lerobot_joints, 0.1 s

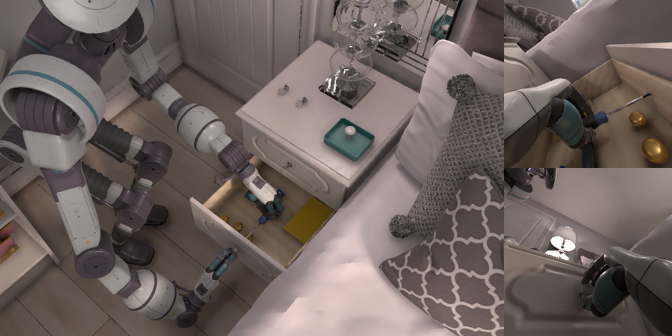R joints 39 21 -35 40 1 97 46, 492 -170 359, 46 89 0, 30 -16 94, 21, tips 22 35 152, 34 76 154, 9 77 155. L joints 28 17 -29 103 1 -36 13, 589 22 373, 23 -11 -97, -88 39 -26, 25, tips 20 -34 153, 32 -77 154, 9 -80 154. Torso joints 269. Base. Camera 793 -896 2018, -15 55 -82, 97 23 -3
{"right_j1.pos": 38.9, "right_j2.pos": 21.1, "right_j3.pos": -35.0, "right_j4.pos": 40.1, "right_j5.pos": 1.1, "right_j6.pos": 97.1, "right_j7.pos": 46.1, "right_grip.pos": 18, "right_thumb_x.pos": 21.8, "right_thumb_y.pos": 35.3, "right_thumb_z.pos": 152.4, "right_index_x.pos": 34.4, "right_index_y.pos": 76.5, "right_index_z.pos": 153.8, "right_middle_x.pos": 8.5, "right_middle_y.pos": 77.1, "right_middle_z.pos": 154.8, "left_j1.pos": 28.5, "left_j2.pos": 17.1, "left_j3.pos": -29.3, "left_j4.pos": 103.1, "left_j5.pos": 1.0, "left_j6.pos": -36.1, "left_j7.pos": 12.8, "left_grip.pos": 21, "left_thumb_x.pos": 20.3, "left_thumb_y.pos": -33.5, "left_thumb_z.pos": 153.2, "left_index_x.pos": 32.5, "left_index_y.pos": -77.4, "left_index_z.pos": 154.4, "left_middle_x.pos": 8.8, "left_middle_y.pos": -80.1, "left_middle_z.pos": 154.1, "t1.pos": 269.4, "forward.pos": 0.0, "left.pos": 0.0, "turn_left.pos": 0.0}

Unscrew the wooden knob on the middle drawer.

{"right_j1.pos": 38.5, "right_j2.pos": 21.5, "right_j3.pos": -34.9, "right_j4.pos": 40.7, "right_j5.pos": 1.3, "right_j6.pos": 96.9, "right_j7.pos": 46.5, "right_grip.pos": 5, "right_thumb_x.pos": 24.6, "right_thumb_y.pos": 63.1, "right_thumb_z.pos": 142.7, "right_index_x.pos": 31.9, "right_index_y.pos": 63.3, "right_index_z.pos": 149.3, "right_middle_x.pos": 8.0, "right_middle_y.pos": 60.6, "right_middle_z.pos": 147.6, "left_j1.pos": 28.4, "left_j2.pos": 17.0, "left_j3.pos": -29.4, "left_j4.pos": 103.2, "left_j5.pos": 1.0, "left_j6.pos": -36.1, "left_j7.pos": 12.8, "left_grip.pos": 8, "left_thumb_x.pos": 25.5, "left_thumb_y.pos": -72.6, "left_thumb_z.pos": 138.2, "left_index_x.pos": 30.6, "left_index_y.pos": -60.4, "left_index_z.pos": 148.4, "left_middle_x.pos": 7.9, "left_middle_y.pos": -62.2, "left_middle_z.pos": 146.3, "t1.pos": 269.4, "forward.pos": -0.1, "left.pos": -0.1, "turn_left.pos": 0.0}
